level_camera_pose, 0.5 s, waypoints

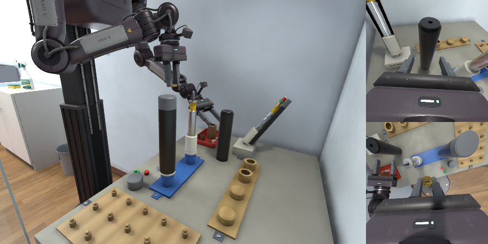R -32 89 645, 10 99 -9, -68 0 -74, 24. L 145 263 757, 57 50 -66, -76 0 -65, 66. Base. Camera 420, 1 34 94, 100 -3 0
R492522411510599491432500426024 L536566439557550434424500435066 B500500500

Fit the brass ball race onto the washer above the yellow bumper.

R510522415500600500430500428000
